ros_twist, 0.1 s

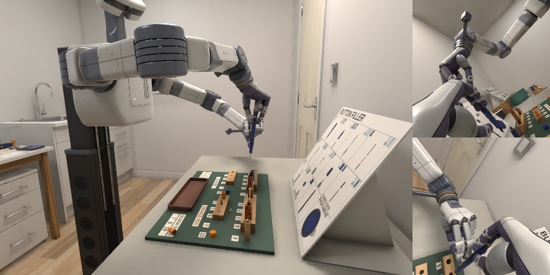R 545 19 1021, -1 1 -100, 71 71 0, 3, tips 14 38 124, 24 54 125, 6 58 125, -10 43 56, -22 42 51. L 532 40 947, 10 -87 -47, -1 48 -88, 30, tips 15 -24 125, 23 -69 126, 6 -69 125, -10 -40 66, -21 -39 60. Base. Camera 570 -825 1121, -22 96 -18, 97 22 -3

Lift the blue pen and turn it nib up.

right_twist: {linear: {x: 0.000, y: 0.022, z: 0.015}, angular: {x: 0.00, y: 0.00, z: 0.00}}
right_gripper: {position: 0.000}
right_thumb: {thumb_x: 0.000, thumb_y: 0.000, thumb_z: 0.000}
right_index: {index_x: 0.000, index_y: 0.000, index_z: 0.000}
right_middle: {middle_x: 0.000, middle_y: 0.000, middle_z: 0.000}
right_ring: {ring_x: 0.000, ring_y: 0.000, ring_z: 0.000}
right_little: {little_x: 0.000, little_y: 0.000, little_z: 0.000}
left_twist: {linear: {x: -0.008, y: 0.022, z: 0.018}, angular: {x: 0.12, y: -1.70, z: 0.02}}
left_gripper: {position: 0.030}
left_thumb: {thumb_x: 0.000, thumb_y: 0.000, thumb_z: 0.000}
left_index: {index_x: 0.000, index_y: 0.000, index_z: 0.000}
left_middle: {middle_x: 0.000, middle_y: 0.000, middle_z: 0.000}
left_ring: {ring_x: 0.000, ring_y: 0.000, ring_z: 0.000}
left_little: {little_x: 0.000, little_y: 0.000, little_z: 0.000}
cmd_vel: {linear: {x: 0.000, y: 0.000}, angular: {z: 0.00}}
